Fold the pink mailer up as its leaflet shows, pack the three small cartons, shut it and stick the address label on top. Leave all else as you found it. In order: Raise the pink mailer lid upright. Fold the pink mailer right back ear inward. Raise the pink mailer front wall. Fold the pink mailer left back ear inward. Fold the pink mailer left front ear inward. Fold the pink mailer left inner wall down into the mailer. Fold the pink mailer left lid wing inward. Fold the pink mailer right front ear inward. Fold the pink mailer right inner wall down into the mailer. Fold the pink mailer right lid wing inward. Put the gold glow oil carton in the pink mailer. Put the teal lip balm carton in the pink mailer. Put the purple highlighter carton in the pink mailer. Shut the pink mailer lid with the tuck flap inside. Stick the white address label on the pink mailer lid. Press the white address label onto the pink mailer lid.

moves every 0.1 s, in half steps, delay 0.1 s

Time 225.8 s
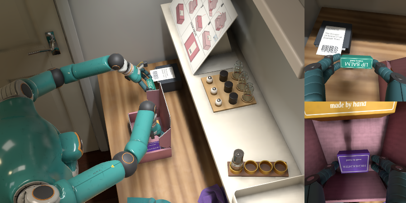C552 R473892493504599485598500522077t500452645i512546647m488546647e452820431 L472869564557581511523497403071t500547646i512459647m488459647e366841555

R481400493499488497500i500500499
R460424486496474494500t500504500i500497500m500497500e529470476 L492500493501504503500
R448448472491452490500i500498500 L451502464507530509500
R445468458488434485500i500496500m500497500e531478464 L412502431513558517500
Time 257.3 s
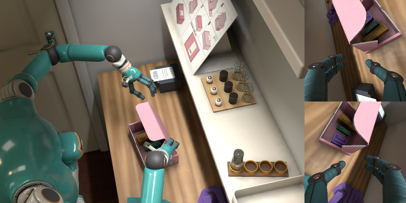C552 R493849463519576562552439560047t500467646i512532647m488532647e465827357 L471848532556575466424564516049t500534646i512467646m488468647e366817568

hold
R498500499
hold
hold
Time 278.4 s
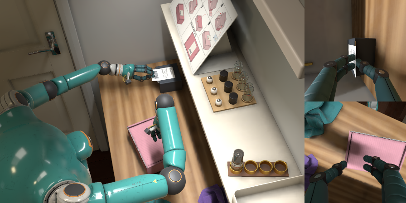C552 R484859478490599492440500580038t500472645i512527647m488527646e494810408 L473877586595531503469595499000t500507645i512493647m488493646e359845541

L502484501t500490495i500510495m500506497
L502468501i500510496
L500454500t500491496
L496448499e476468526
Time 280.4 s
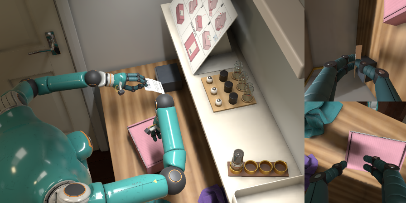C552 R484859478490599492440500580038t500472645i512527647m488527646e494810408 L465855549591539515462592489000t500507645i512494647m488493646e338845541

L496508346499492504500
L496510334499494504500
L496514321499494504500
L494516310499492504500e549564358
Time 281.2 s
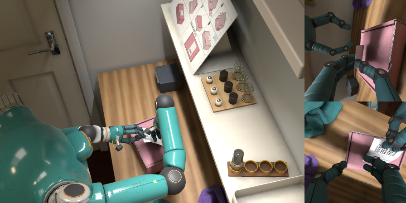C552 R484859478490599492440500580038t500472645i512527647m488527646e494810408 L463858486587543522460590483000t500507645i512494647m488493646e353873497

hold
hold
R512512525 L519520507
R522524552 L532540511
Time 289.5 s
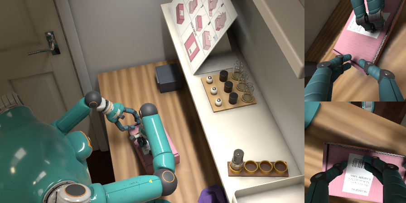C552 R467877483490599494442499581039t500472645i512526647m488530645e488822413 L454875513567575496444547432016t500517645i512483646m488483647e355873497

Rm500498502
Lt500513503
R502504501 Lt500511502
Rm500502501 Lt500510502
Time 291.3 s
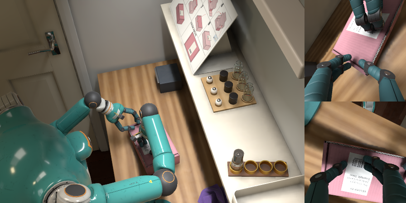C552 R468877483490599494438498578038t500473645i512527647m488529645e488822413 L454875513567574496444548432016t500516644i512483646m488483647e355873496

R532522505494488498500m500500503
R542522508494488498500m500499503
R545522511494490498500 Lt500512504
R549524513494490498500t500499500
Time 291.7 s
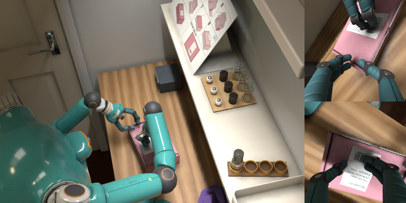C552 R473877485490599493430498572038t500473645i512527647m488529645e488821415 L454875513567574496444548432015t500516645i512483646m488483647e355873496

R554524514494490498500m500498503
R560524516494490498500t500498501
R564524518495490496500m500498504 Lt500513504
R550524513495494496500m500497503
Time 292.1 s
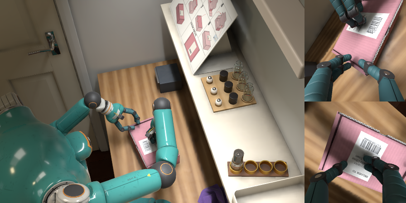C552 R482877489490599492424497565038t500472645i512527647m488529646e487818418 L454875513567574496444548432015t500516645i512483646m488483647e355873496

R530526504m500497503
R518528498493502496500m500496502
Rm500495502
R512528496 Lt500514504
R510520495
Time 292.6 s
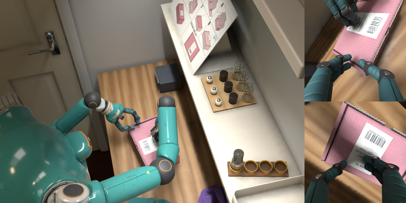C552 R485876491491599492422497562039t500471646i512527647m488529647e486816421 L454875513567574496444548432015t500516645i512483646m488483647e355873496

R508506494t500498500i500501500
R500490487t500491500i500509500m500504502 L506506502
R488470479t500483499i500518500m500514500 L506492502t500515504i500499500m500499500
R479458469t500477499i500524500m500525498 L499472504t500524503i500491500m500491500
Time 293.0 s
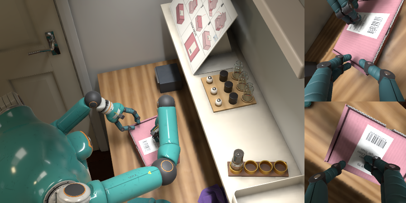C552 R485875489492599490422500563048t500466646i512531647m488531649e487816420 L454875513567574496444547432018t500519646i512483646m488483647e355873497

R476460460t500478500i500527500m500528498 L488454511t500531499i500483500m500483500
R477470450t500474500i500523500m500528498 L477446524i500476500m500476500
R478476448t500480501i500520500m500520499e520488454 L471454534t500515497i500473500m500473500
R478482446t500487500m500513499e523476451 L469462542t500514499i500472500m500472500
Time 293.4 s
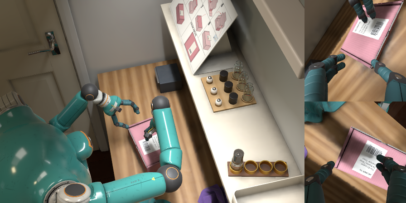C552 R481866480493599490423501563110t500436646i512562647m488564648e491814412 L451865517567574497444547432068t500550646i512464647m488464647e358871501

R478482446t500494500i500509499m500507499e521476452 L465468547t500518500i500474500m500476500
R479484444t500495499e516486453 L465472547t500520500i500479500m500479500
R479484444t500497499e516476453 L464472549t500513500e476480551
R479482444e516470453 L466472550i500491499m500490499e459472570
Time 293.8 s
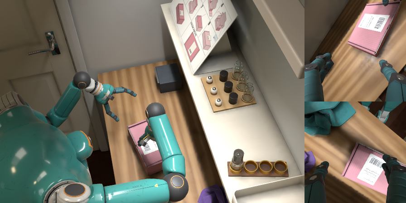C552 R476861468493599490423501563126t500425646i512573647m488574647e496810402 L444857527567574496444547432121t500571646i512433647m488433648e357869509

R480482447e514478454 L464474549t500503499e449464575
R485490459 L473482535t500501500e458470553
R492496480 L488492517m500499500e479484524
hold
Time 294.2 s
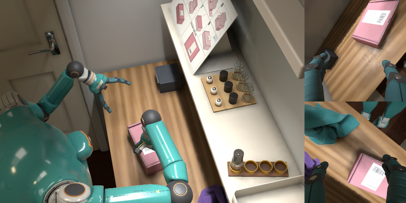C552 R473858458493599490423501563126t500425645i512574647m488574647e499805393 L437852535567575497443548433126t500575645i512426646m488426647e348862522

hold
L500504500
hold
hold
L498504499
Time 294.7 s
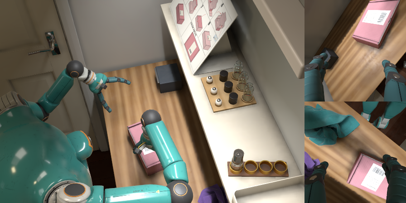C552 R473858458492599489423501563126t500425645i512574647m488574647e499805392 L437852535567575496443547433126t500575646i512426646m488426647e348862523

L498506499
hold
hold
hold
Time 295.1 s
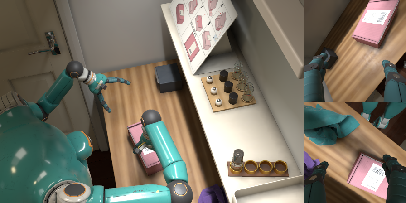C552 R473858458492599489423501563126t500425645i512574647m488574647e499805393 L437853535567575496443547433126t500575646i512426646m488426647e347862523

hold
R498502499
hold
R500502500
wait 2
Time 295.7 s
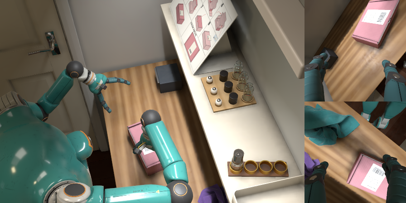C552 R473858458492599489423501563126t500425645i512574647m488574647e499805393 L437853535567575496443547433126t500575646i512426646m488426647e347862523

hold
hold
hold
hold
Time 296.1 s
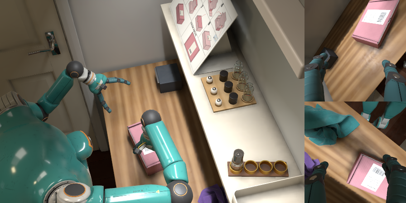C552 R473858458492599489423501563126t500425645i512574647m488574647e499805393 L437853535567575496443547433126t500575646i512426646m488426647e347862523

hold
hold
hold
hold
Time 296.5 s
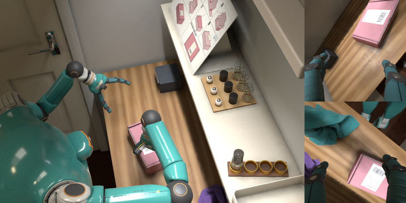C552 R473858458492599489423501563126t500425645i512574647m488574647e499805393 L437853535567575496443547433126t500575646i512426646m488426647e347862523

done
